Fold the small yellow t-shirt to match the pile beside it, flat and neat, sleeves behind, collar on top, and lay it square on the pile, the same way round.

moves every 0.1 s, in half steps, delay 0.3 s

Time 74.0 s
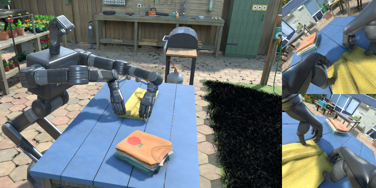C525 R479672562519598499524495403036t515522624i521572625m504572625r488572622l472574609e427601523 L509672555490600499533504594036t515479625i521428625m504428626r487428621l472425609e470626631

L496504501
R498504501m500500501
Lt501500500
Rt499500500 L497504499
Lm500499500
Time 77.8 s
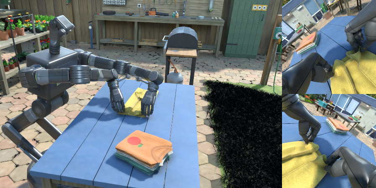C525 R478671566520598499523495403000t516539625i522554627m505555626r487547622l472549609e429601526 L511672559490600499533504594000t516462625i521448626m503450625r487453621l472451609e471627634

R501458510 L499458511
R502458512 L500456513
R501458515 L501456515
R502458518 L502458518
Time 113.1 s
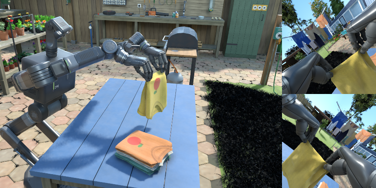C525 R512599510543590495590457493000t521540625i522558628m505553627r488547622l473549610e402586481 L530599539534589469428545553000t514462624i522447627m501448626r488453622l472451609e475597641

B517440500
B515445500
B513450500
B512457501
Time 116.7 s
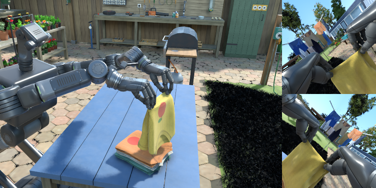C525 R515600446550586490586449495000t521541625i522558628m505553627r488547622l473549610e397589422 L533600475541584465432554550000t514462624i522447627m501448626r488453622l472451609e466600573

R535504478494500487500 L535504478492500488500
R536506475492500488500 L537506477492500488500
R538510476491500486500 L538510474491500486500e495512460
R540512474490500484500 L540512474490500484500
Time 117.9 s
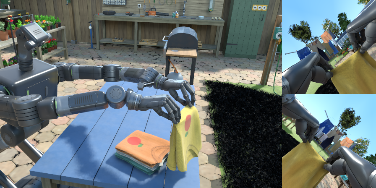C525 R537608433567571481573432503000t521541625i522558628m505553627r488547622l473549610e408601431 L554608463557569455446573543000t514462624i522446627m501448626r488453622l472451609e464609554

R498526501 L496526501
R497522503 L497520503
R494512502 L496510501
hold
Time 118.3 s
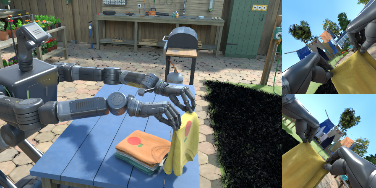C525 R537615433567571481573432503000t521541625i522558628m505553627r488547622l473549610e409604430 L555615462557569455446573543000t514462624i522446627m501448626r488453622l472451609e465613554

hold
hold
hold
hold
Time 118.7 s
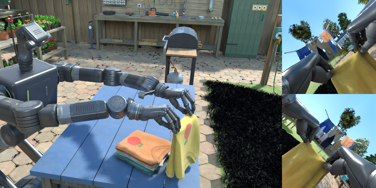C525 R537617433567571481573432503000t521541625i522558628m505553627r488547622l473549610e409606430 L555617462557568455446573542000t514462624i522446627m501448626r488453622l472451609e465614554

L494498502
hold
L495498504
hold
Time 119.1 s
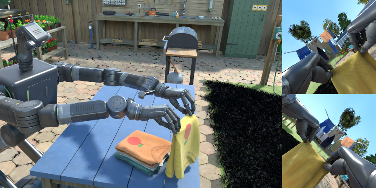C525 R537617433567571481573432503000t521541625i522558628m505553627r488547622l473549610e409606430 L555617462557569455446573543000t514462624i522446627m501448626r488453622l472451609e465614554

hold
hold
hold
hold
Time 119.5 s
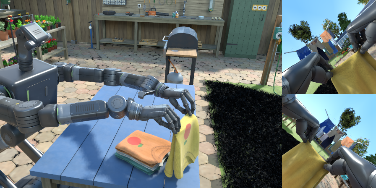C525 R537617433567571481573432503000t521541625i522558628m505553627r488547622l473549610e409606430 L555617462557569455446573543000t514462624i522446627m501448626r488453622l472451609e465614555

hold
hold
R493500504 L491502505
R487504506500502500500 L485504507501498502500
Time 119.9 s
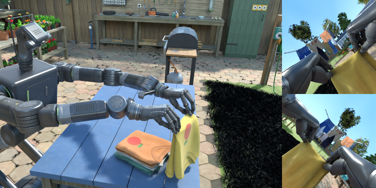C525 R537617433567571481573432503000t521541625i522558628m505553627r488547622l473549610e409606430 L555617462557569455446573543000t514462624i522446627m501448626r488453622l472451609e465614555

R484506510501502502500 L482508510
R482506510 L482506510501500502500
R480506511501500502500 L480508511
R479508511501500502500 L479506511501500504500
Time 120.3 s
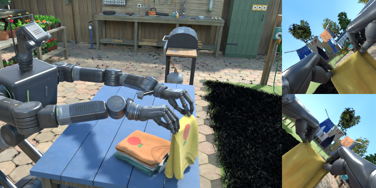C525 R536618433567572480573432502000t521541625i522558628m505553627r488547622l473549610e408606429 L553618463557569456445572542000t514462624i522446627m501448626r488453622l472451609e465615556

R477506514501500504500 L477506512503500503500e505500521
R475504515503500503500 L477504514503500503500
R474502515503500503500 L474504515501500504500
R472502516501500504500 L472502518501500504500
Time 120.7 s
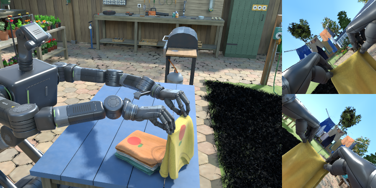C525 R532620436566573481574433502000t521541625i522558628m505553627r488547622l473549610e406607426 L550620465556570456444571543000t514462624i522447627m501448626r488453622l472451609e466618561

R472502516502500506500 L470502519504500505500
R470500519504500505500 L470502519504502505500
R468502519504500505500 L468502519504500505500
R468504519 L468504519504500505500
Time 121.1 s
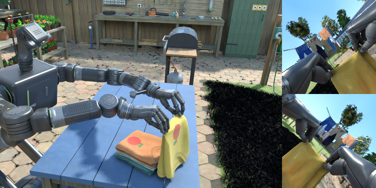C525 R527621439564575482576435500000t521541625i522558628m505553627r488547622l473549610e403607422 L545621468554572457442569544000t514462624i522447627m501448626r488453622l472451609e467618567

R468504519504500505500 L468504517504500505500
R468506519504500507500 L468508519502500506500
R467506520504498505500 L467508520502500506500e500498525
R467510520502500506500 L467508522504500507500
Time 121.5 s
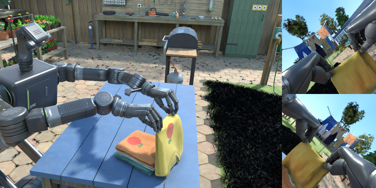C525 R521622442561577483578438499000t521541625i522558628m505553627r488547622l473549610e400607419 L538622472551575459440566546000t514462624i522447627m501448626r488453622l472451609e468619573

R467512520504500507500 L467508520504500507500
R467512520504500507500 L468512519504500507500
R468512519504500505500 L468514519504500505500
R469514521502500506500 L468514519504500505500
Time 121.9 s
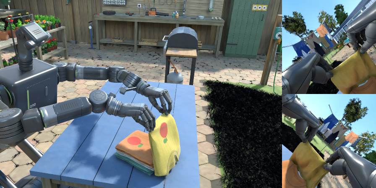C525 R514624447558580485581441497000t521541625i522558628m505553627r488547622l473549610e397607416 L532624476548579461437562547000t514462624i522447627m501448626r488453622l472451609e468619579

R468516519502500506500 L468516519504500505500
R470516517504500505500 L470516517502502506500
R470518517504500505500 L470518517502502506500
R472520518504500505500 L472520518504500505500
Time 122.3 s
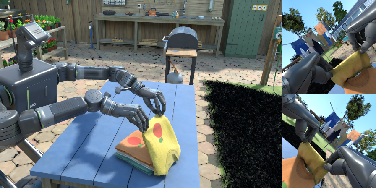C525 R508628450554583487583445496000t521541625i522558628m505553627r488547622l473549610e395607414 L525628480545581463435558548000t514462624i522447627m501448626r488453622l472451609e467620584

R474520517502500506500 L474518515
R475520515 L475520515503500503500
R475520513501498504500 L475520515504500505500e499502515
R477520512503498503500 L477520512e498502513
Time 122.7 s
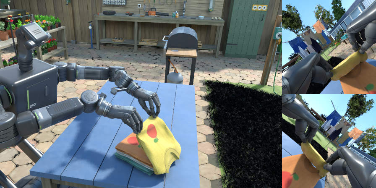C525 R502632454552585489585448494000t521541625i522558628m505553627r488547622l473549610e393609412 L519632483542583464433555550000t514462624i522447627m501449626r488453622l472451609e467622589

R479520511503500503500 L479518511501500504500
R481518513503500503500 L480520511501500504500
R481520513501500504500 L482518510501500504500
R482518510501500504500 L484518510503500503500
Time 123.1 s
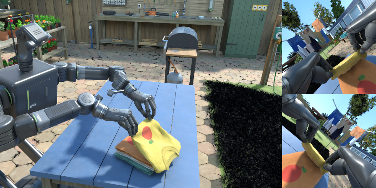C525 R497637457549586491586450494000t521541625i522558628m505553627r488547622l473549610e392611410 L515637486540585466432553551000t514462624i522447627m501449626r488453622l472451609e466623592

R484518508 L484518510
R485516507501500502500 L484516510501500502500
R487516506 L485514507501500502500
R488514508503500501500 L487514506
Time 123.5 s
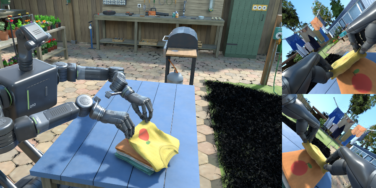C525 R494642459547588492588452494000t521541625i522558628m505553627r488547622l473549610e391613410 L511642488538586467431550552000t514462624i522447627m501449626r488453622l472451609e466625594

R489514506 L489514506501500502500
R491510505501500502500 L491510505501500502500
L495504504
R496500501
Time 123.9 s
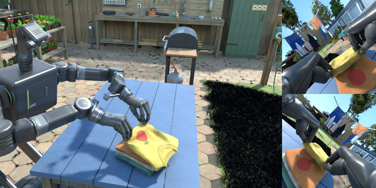C525 R492645460547588493588453493000t521541625i522558628m505553627r488547622l473549610e390615409 L509646490537587467430549552000t514462624i522447627m501449626r488453622l472451609e465627596

hold
hold
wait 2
L499496498
hold
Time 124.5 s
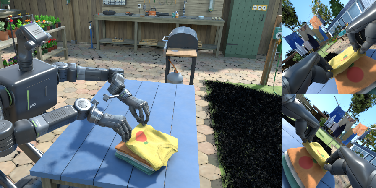C525 R491647461546589493588454493000t521541625i522558628m505553627r488547622l473549610e390615409 L508647490536587467430549552000t514462624i522447627m501449626r488453622l472451609e465628597

hold
L498498501
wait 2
R492500503 L495500504503500501500
R489502504503500501500 L492504507
R487504506 L488506508
R487506506 L486508509501500502500
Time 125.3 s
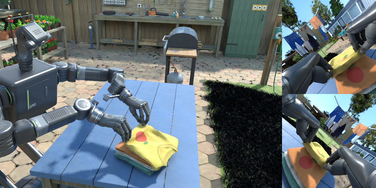C525 R491647461546589493588454493000t521541625i522558628m505553627r488547622l473549610e390615409 L508647490536587467430549552000t514462624i522447627m501449626r488453622l472451609e465628597

R484510508501500502500 L485508507
R484512508 L484510510
R484512510 L484512510
R484512510 L484512510
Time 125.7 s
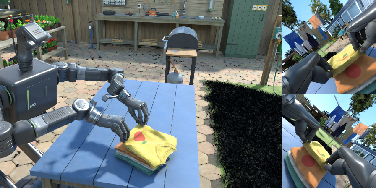C525 R488649462545589494589455493000t521541625i522558628m505553627r488547622l473549610e389616409 L506649492535588468429547553000t514462624i522447627m501449626r488453622l472451609e464629599

R484512510 L484514510e498500507
R484514508 L484514510e498500507
R485514507 L487512506
R487512506 L489512506
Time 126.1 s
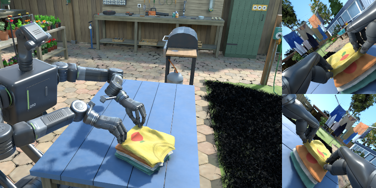C525 R485651464545589494589455492000t521541625i522558628m505553627r488547622l473549610e389618408 L503652493535588468429547552000t514462624i522447627m501449626r488453622l472451609e463630600

R491510505 L489510506
R493508504 L491508505
R494504502
L496504501503500501500
